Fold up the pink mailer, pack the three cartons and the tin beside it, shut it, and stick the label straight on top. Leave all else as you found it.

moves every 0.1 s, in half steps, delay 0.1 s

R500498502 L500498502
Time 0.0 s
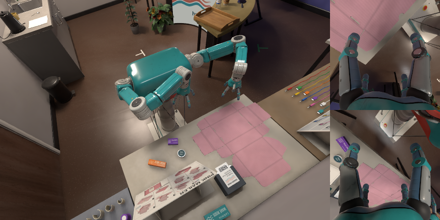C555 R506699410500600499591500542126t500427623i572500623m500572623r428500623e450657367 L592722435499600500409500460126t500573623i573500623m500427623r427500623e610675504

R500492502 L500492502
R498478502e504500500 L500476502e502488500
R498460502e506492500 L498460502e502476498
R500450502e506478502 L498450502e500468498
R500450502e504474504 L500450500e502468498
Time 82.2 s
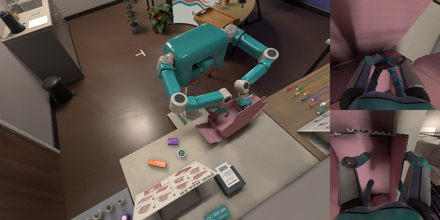C555 R565740400500600500526500597086t500451623i549500623m500550623r450500623e497673382 L615745403525585454591463481001t500508623i508500622m500493623r493500623e655687475

R493498512 Lm499517489
R491498513 Lm499517489
R491488513 Lm498517489
R489468511 Li484501490m498517489
R486448501m500500501 Lm498517489
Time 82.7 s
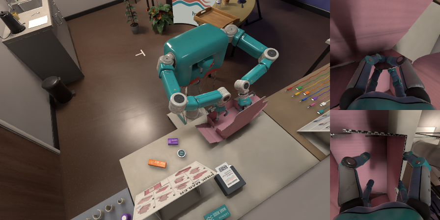C555 R564740403500600500526500597085t500451623i549500623m500549623r450500623e496672382 L615745403525585454591463481001t500508623i508500622m500493623r493500623e655687475

R481436485 Lm498517489
R473436456 Lm498517489
R466448421 Lm498517489
R457464397 Lm498517489r515501492
R448480386e438482498 Lm498517489r515501492
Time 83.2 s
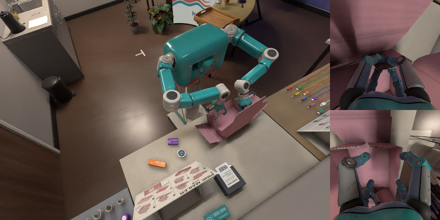C555 R557725394500600500526500597085t500451623i549500623m500549623r450500623e487664380 L615745403525585454591463481001t500508623i508500622m500493623r493500623e655687475

R433492393502500496500 Lm498517489
R416496410507500488500 Li484501490m498518489
R403498425512500479500 Li484501490m498518489
R401502431516500471500 Li484501490m498518489
R405512431519500465500e395514533 Li484501490m498518489
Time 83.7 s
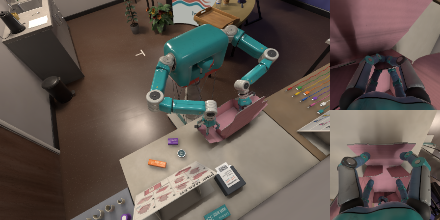C555 R538722367509599505526493596085t500451623i549500623m500549624r450500623e463663382 L615745403525585454591463481001t500508623i508500622m500493623r493500623e655687475

R409530431521500461500e415522532 Li484501490m498518489
R426540443519500463500 Li484501490m498518489r514501492
R459540463516500469500 Li484501490m498518489r514501492
R489540485512500479500 Li484501490m498518488r514501492
R510550503 Lt499490495i484501490m498518488r514501492
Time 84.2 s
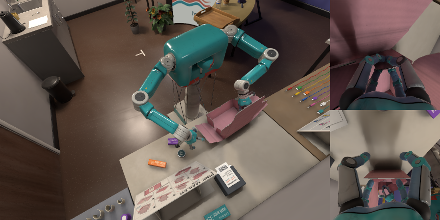C555 R518730352540589523519467593085t500451623i549500623m500549624r450500623e445670388 L615745404525585454591463481001t500508623i508500622m500493623r493500623e655687475

R513546509 Lt499490495i484501490m498518488r514501492
R510524505 Lm498518488r514501492
R502506502 Li484501489m498518488r514501492
Li484501489m498518488r514501492
Li484501489m498518488r514501492
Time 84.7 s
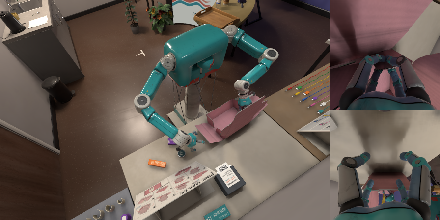C555 R520739353543587525518465592085t500451623i549500623m500549624r450500623e446676388 L615745404525585454591463481001t500508623i508500622m500493623r493500623e655687475

R506496500500498500500 Lm498518488r514501492
R522496502 Lm498518488r514501492
R532490506500498500500 Lm498518488r514501492
R531476512500498500500 Lm498518488r514501492
R531470516 Lm498518488r514501492
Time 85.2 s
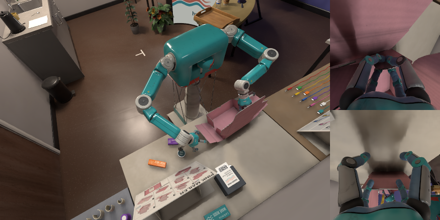C555 R524738353543587526517465592085t500451623i549500623m500549624r450500623e448676387 L615745404525585454591463481001t500508623i508500622m500493623r493500623e655687475

R533478520e515488493 Lt499490494m498518488r514501492
R540480525e519488491 Lt499490494m498518488r514501492
R554472532 Lm498518488r514501492
R563468539 Lt499490495i484501490m498518488r514501492
R567464539 Lt499490495i484501490m498518488r514501492
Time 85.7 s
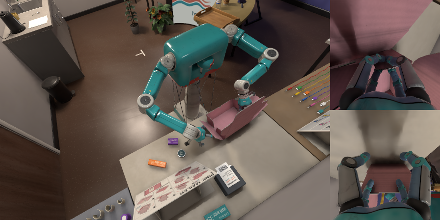C555 R534732360543587526516465592085t500451623i549500623m500549624r451500623e452673385 L615745404525585454591463481001t500508622i508500622m500493623r493500623e655687475

R571468543500500502500 Lt499490495i484501490m498518488r514501493
R575478545498500504500e549488485 Li484501489m498518488r514501492
R571492543495500508500e557490486 Li484501489m498518488r514501492
R562504536493500510500m500501499e559496488 Li484501489m498518488r514501492
R548516530493500514500e553498492 Lt499490495i484501490m498518488r514501493
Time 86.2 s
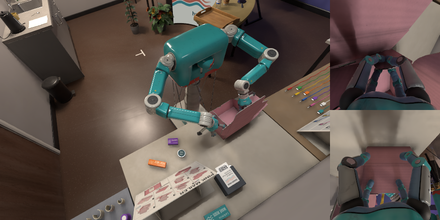C555 R553726371540589524518467593084t500451623i549500623m500548624r451500623e464671381 L615745404525585454591463481001t500508623i508500622m500493623r493500623e655687475

R538524523491500515500e553498494 Lt499490495i484501490m498518488r514501493
R531526518489500517500m500502500r499500500 Lt499490495i484501490m498518488r514501493
R521526514491500515500m500502500r498500500 Lt499490494i484501489m498518488r514501492
R511522509495500512500 Lt499490494i484501489m498518488r514501492
R504514502 Lt499490495i484501490m498518488r514501492
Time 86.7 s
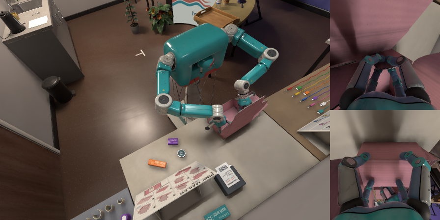C555 R563731377528595516521478595084t500451623i549500623m500548623r452500623e478670380 L615745404525585454591463481001t500508623i508500622m500493623r493500623e655687475

Rm500503501r498500501 Lt499490495i484501490m498518488r514501492
Lt499490495i484501490m498518488r514501492
Rr497500501 Lt499490494i484501489m498518488r514501492
R500508502498500504500 Lt499490494i484501489m498518488r514501492
R502518502496500506500 Lt499490495i484501490m498518488r514501493
